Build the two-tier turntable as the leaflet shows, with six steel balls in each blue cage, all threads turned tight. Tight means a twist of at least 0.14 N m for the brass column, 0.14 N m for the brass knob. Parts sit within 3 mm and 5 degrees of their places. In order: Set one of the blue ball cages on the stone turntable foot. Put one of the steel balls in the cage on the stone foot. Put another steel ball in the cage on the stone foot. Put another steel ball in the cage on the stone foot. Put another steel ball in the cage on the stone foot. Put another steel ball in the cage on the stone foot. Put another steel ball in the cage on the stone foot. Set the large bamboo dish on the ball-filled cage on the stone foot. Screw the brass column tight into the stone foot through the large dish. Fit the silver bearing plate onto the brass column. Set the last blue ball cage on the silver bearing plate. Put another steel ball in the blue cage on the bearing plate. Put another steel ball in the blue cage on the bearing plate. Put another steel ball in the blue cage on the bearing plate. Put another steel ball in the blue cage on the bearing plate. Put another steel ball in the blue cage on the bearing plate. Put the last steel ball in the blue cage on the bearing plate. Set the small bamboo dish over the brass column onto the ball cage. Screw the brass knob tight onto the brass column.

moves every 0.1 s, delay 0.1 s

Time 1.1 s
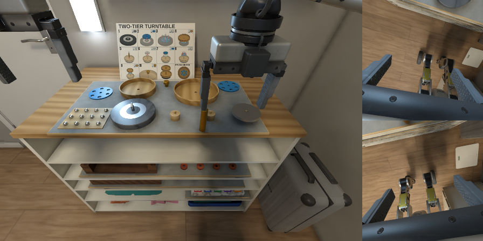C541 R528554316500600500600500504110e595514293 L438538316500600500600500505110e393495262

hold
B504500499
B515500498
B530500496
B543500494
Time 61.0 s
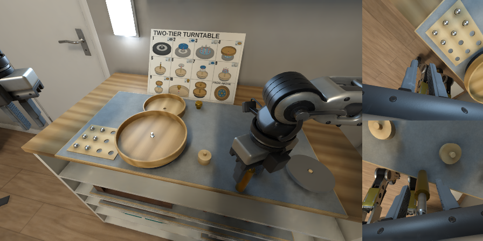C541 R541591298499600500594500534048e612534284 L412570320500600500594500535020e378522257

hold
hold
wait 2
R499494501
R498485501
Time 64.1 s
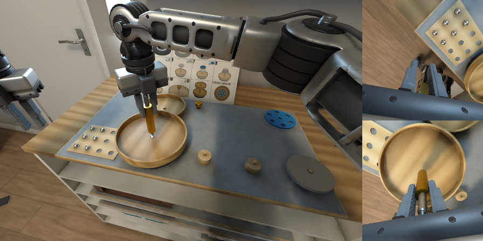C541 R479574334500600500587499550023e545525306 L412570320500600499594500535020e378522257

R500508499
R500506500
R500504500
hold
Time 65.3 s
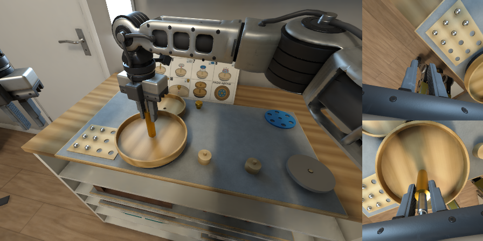C541 R479577334500600500582500443023e545524306 L412570320500600500594500535020e378522257

R501500500500556500500
R501500500501556500500
R501500500501556500500
R501500500500556500500
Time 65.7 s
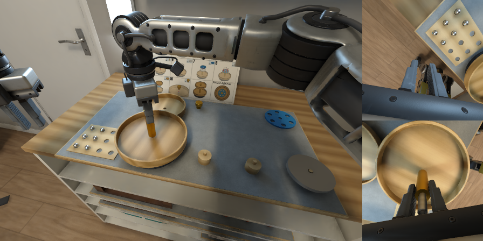C541 R479577334500600500503500400023e545522306 L412570320500600499594500535020e378522257

R501500500500556500500
R501500500501555500500
R501500500501555500500
R501499500500556500500
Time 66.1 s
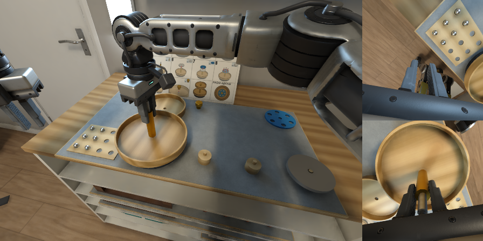C541 R479577334500600500430500429023e545521306 L412570320500600499594500535020e378522257

R501499500500556500500e499491498
R501499500501555500500
R501499500501555500500
R501499500500556500500
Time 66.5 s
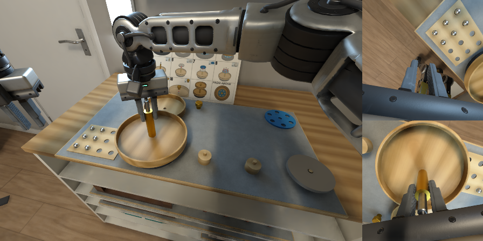C541 R479577334500600500400500492023e545518305 L412570320500600499594500535020e378522257

R501499500500556500500
R501499500500556500500
R501499500500555500500
R500499500500555500500
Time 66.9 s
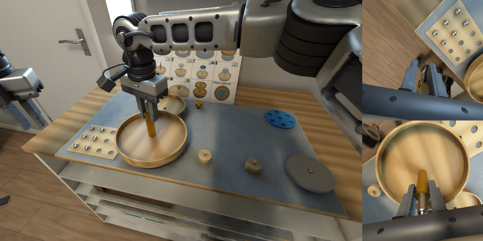C541 R479577334500600500426500567023e544515304 L412570320500600499594500535020e378522257

R500499500500556500500
R500499500500556500500
R500500500500552500510
R500500500500533500509
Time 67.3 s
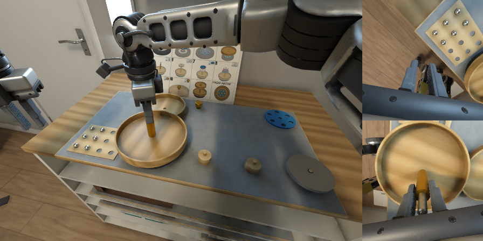C541 R479577334500600500497500600025e543513303 L412570320500600499594500535020e378522257

hold
R500500500
R500500500500496500500
R500500500500477500500
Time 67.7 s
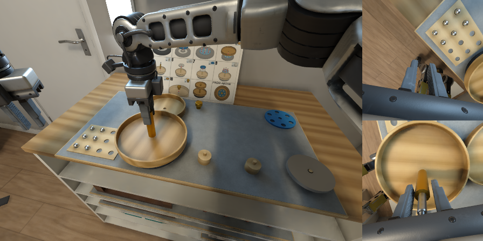C541 R479577334500600500506500600032e543512303 L412570320500600499594500535020e378522257

R500500500500456500500
R500500500500446500500
R500500500500444500500
R500500500500444500500
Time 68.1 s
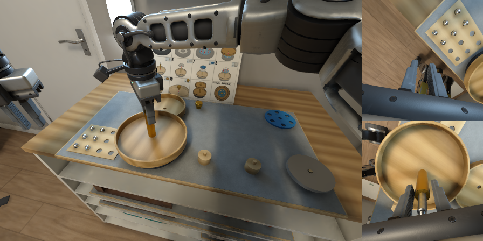C541 R479577334500600500431500572032e544515304 L412570320500600500594500535020e378522257

R500500500500444500500
R500500500500444500500
R501500500500444500500
R500500500500444500500
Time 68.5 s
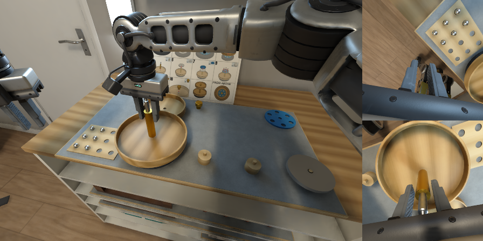C541 R479577334500600500400500509032e545518305 L412570320500600500594500535020e378522257

R500500500501443500500
R500500500500443500500
R500500500500444500500
R500500500500444500500
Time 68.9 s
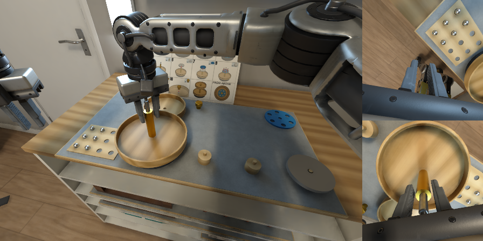C541 R479577334500600500427500432032e545521306 L412570320500600499594500535020e378522257

R500500500500444500500e500500500
R500500500500444500500
R500500500500444500500
R500501500500444500500
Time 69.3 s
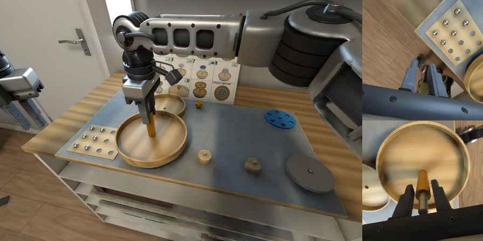C541 R479577334500600500500500400032e545522306 L412570320500600500594500535020e378522257

R500500500500443500500
R500500500500443500500
R500500500500444500500
R500500500500444499500
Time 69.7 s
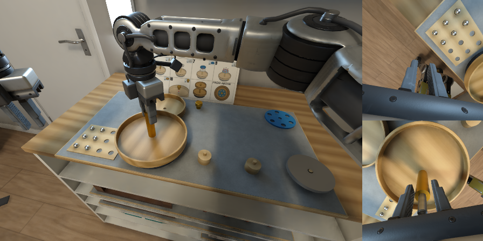C541 R479577334500600500580500440032e546524306 L412570320500600499594500535020e378522257

R500500500500444499500
R499500500500444500500
R500500500500444500500
R500500500500444500500
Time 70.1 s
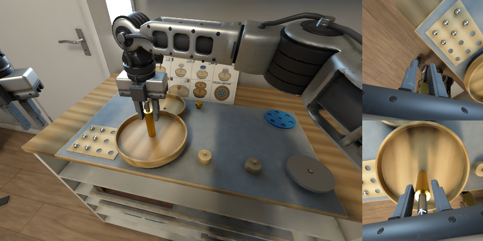C541 R479577334500600500600500508032e545525307 L412570320500600499594500535020e378522257

R500500500500443500500
R500500500500443500500
R500500500500448500500
R500500500500467500500
